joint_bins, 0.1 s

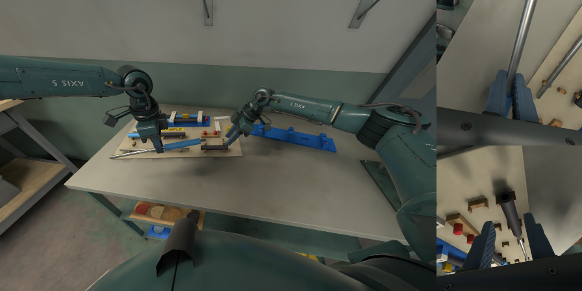R joints 81 44 -87 83 -73 63 133, 548 -150 879, 9 51 -85, -98 18 1, 37. L joints 114 25 -117 93 -68 74 -26, 479 103 941, -1 0 -100, 100 8 -1, 9. Torso joints 340. Base. Head -12 44. Camera 110 -16 1272, 71 -14 -69, -20 -98 0

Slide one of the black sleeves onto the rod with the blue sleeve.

127 126 128 127 127 127 128 85 129 127 126 128 130 127 147 1 128 128 128 128 128 128
